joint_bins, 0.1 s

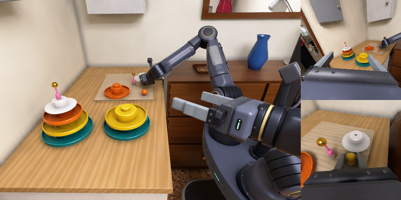R joints 79 30 67 113 65 -70 111, 420 -557 33, 28 -76 -59, -94 -35 0, 35. L joints -3 -29 -12 121 63 53 71, 356 177 327, 67 -74 -7, -72 -63 -28, 110. Torso joints 343. Base. Camera 476 495 526, -7 -85 -52, -100 9 -1

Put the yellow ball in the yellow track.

128 126 129 128 130 128 127 72 128 128 128 128 128 128 128 255 128 128 128 128
